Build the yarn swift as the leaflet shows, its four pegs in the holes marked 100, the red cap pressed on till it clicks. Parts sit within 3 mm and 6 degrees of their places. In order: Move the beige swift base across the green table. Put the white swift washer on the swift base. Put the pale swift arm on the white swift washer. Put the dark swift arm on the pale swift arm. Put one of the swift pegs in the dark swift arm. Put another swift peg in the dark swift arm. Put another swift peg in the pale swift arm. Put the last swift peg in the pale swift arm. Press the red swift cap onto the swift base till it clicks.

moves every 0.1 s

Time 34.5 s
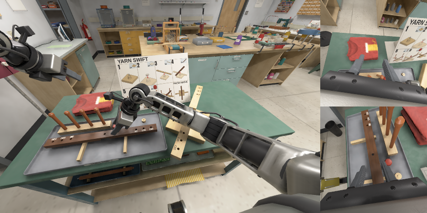C543 R449597320439578489483500599045e548575302 L412551348502576565600500497054e381543256 E487543

R500502500 L499501500
hold
hold
hold
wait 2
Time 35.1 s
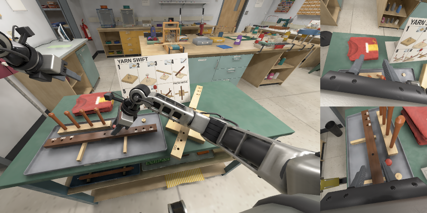C543 R449597320438578489483500598045e548576302 L412552348502576565600500498054e381543255 E487543

R500511502
R500522503
R500525502500500501500
R500521500
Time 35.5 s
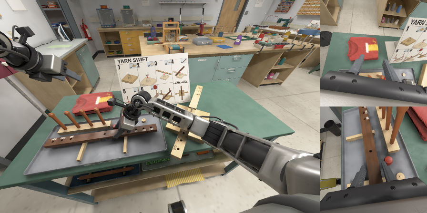C543 R449605321438578489482500598045e549578300 L412552348502576565600500498054e381543255 E487543

R500515500
R500510500
R500505500
hold
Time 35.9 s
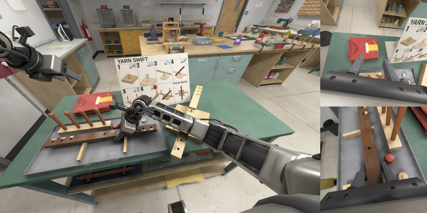C543 R449609321438577489483500598045e549580299 L412552348502576565600500498054e381543255 E487543

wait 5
R500500500500500500460
R500500500500500500460
R500500500500500500464
hold
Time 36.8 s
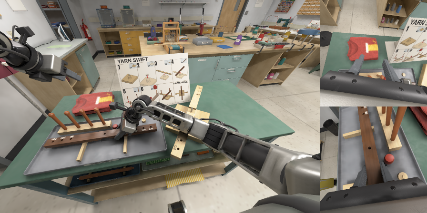C543 R449609321438577489483500598035e549580299 L412552348502576565600500498054e381543255 E487543

R500494500
R500482500
R501467500500501500500
R504455501500502500500
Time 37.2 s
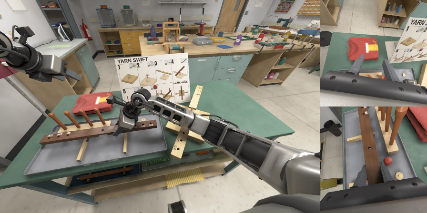C543 R450600321438578490484500599035e549577301 L412552348502576565600500498054e381543255 E487543

R509450502500504501500
R514449503499506501500e506487509
R522454504499508501500
R530460505500508501500
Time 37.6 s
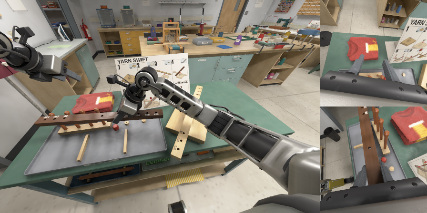C543 R458579322437578496494500600035e552571305 L412552348502576565600500498054e381543255 E487543

R539469506500508500500
R546479507500508500500
R550490507500508500500
R552498507499508500500
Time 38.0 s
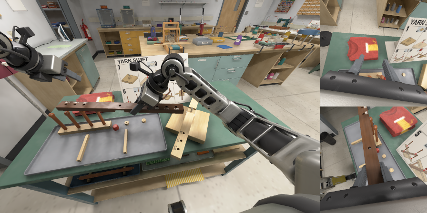C543 R478572325437578504506500600035e567569305 L412552348502576565600500497054e381543255 E487543

R553503508499508500500
R553504508500509500500e546504479
R553505508500509500500
R552505508500508500500
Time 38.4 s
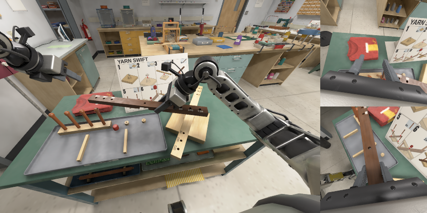C543 R500573328438578512519500598035e587570297 L412552348502576565600500497054e381543255 E487543

R553505508500508500500
R553505508500508500500
R552505508500508500500
R552506508500509500500
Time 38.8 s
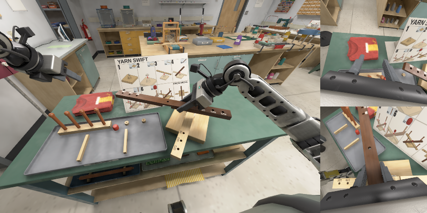C543 R523575331440577520531500595035e606565283 L412552348502576565600500497054e381543255 E487543

R552507508500509500500e534481463
R552509508500508500500
R546511507500506500500
R537513506500505499500
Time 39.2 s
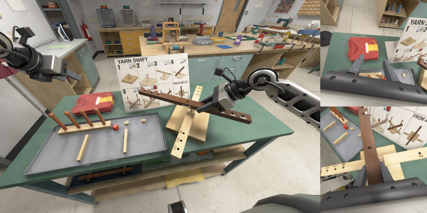C543 R544580334442577526541500591035e620556267 L412552348502576565600500497054e381543255 E487543

R525512504
R514510502
R506506501
hold
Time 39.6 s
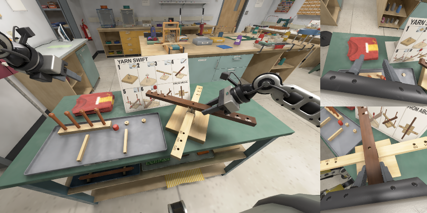C543 R550584335443578527542500591035e622554263 L412552348502576565600500498054e381543255 E487543

hold
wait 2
R500499500500500501500
hold
hold
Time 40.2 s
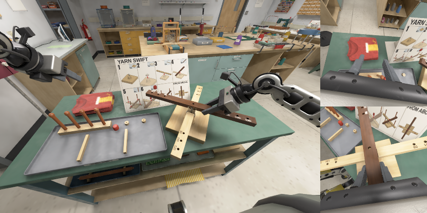C543 R550583335443578527542500591035e622554263 L412552348502576565600500498054e381543255 E487543

R499503501
R498507501500500500500
R498509501
R499509501
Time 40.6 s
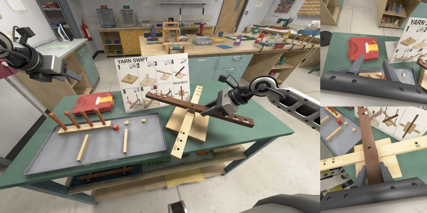C543 R549586336443578526542500591035e621555263 L412552348502576565600500498054e381543255 E487543

R500511500
R500512500
R501514499
R501517499
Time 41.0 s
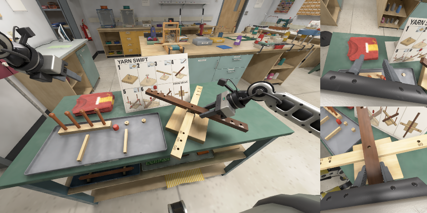C543 R549590336441576528542499591036e621557262 L412552348502576565600500498054e381543255 E487543

R501515499
R501511499
hold
R502507498
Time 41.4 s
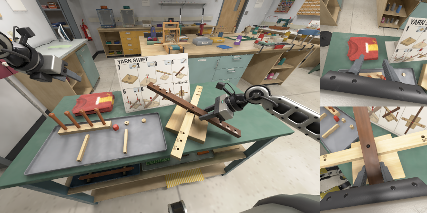C543 R549594336442577527542500591036e620559261 L412552348502576565600500498054e381543255 E487543

hold
hold
hold
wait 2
R501500499499500497500
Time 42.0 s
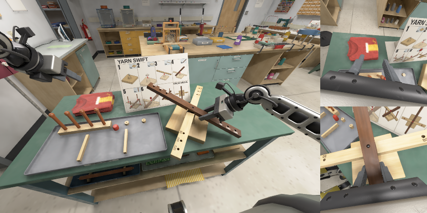C543 R549594336443577527542500591035e621558261 L412552348502576565600500498054e381543255 E487543

R501499499497500495500
R502498499496500492500
R502497499496500491500
R503495499495500489500
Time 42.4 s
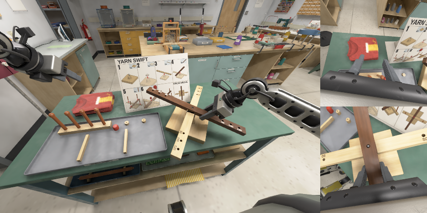C543 R550593335451584523543500590035e620557266 L412552348502576565600500498054e381543255 E487543

R503494499495499489500
R502494499496499491500
R501495499497500493500
R501496499498500495500
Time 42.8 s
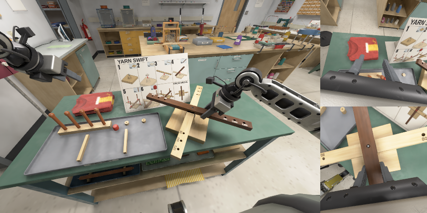C543 R551590335466593516543500590035e616558273 L412552348502576565600500498054e381543255 E487543

R500497500499500498500
hold
R500499500500500500500
hold
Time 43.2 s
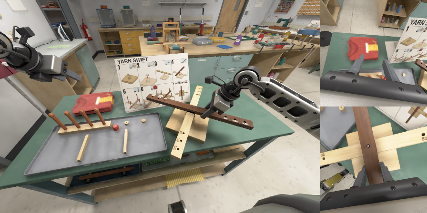C543 R551590335467593515543500590035e615558275 L412552348502576565600500498054e381543255 E487543

hold
hold
R500501500500499501500
R500503500
R500505500501500502500
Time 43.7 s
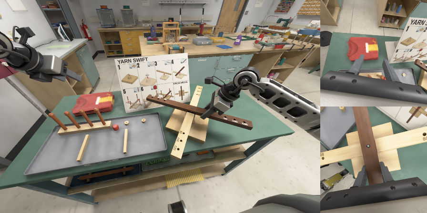C543 R551591335467593515542500591035e615558275 L412552348502576565600500498054e381543255 E487543

R500506500
R500506500
R500506500
R500505500
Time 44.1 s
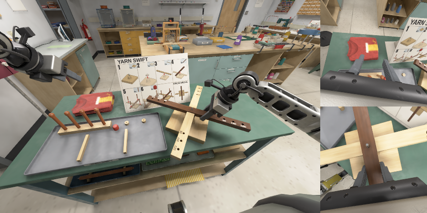C543 R551594335466593516542500591035e616559273 L412552348502576565600500498054e381543255 E487543

R500504500
hold
R500501500
hold
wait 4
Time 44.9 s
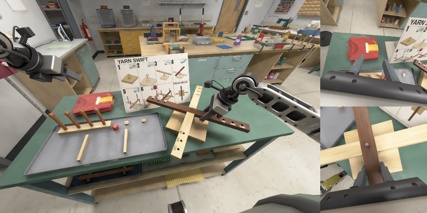C543 R551595335465592516542500591035e616559273 L412552348502576565600500498054e381543255 E487543

R500501500500500500510 L500500500500500500482
hold
hold
hold
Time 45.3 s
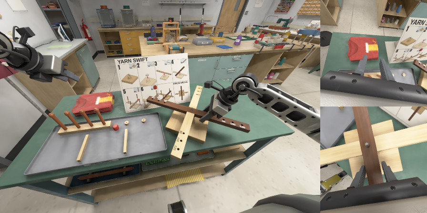C543 R551595335465592516542500591045e616559273 L412552348502576565600500498036e381543255 E487543

R499493500 L498503498
R499481500 L495509494500499500500
R490472500 L491516489501496500500
R476468500500499501500 L488523485500494500500
